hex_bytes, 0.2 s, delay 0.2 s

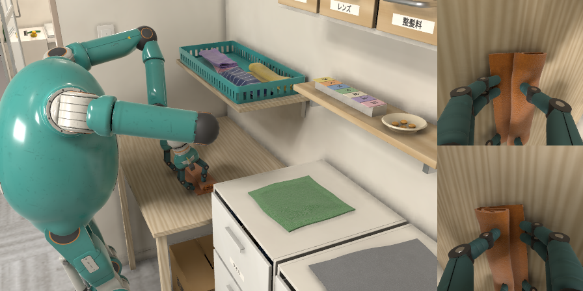R -100 836 1433, 28 95 15, -87 32 -36, 32, tips 0 -25 146, 12 24 147, -12 24 147. L -162 836 1573, 31 95 9, 87 -32 38, 32, tips 0 25 146, 12 -24 147, -12 -24 147. Base. Camera 868, -1 43 90, 100 3 0

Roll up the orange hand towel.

8017AA7DD795806800AAB8007EB80080080F80080080F8008018547D587D816805AB48008158008007F18008007F1800800800800
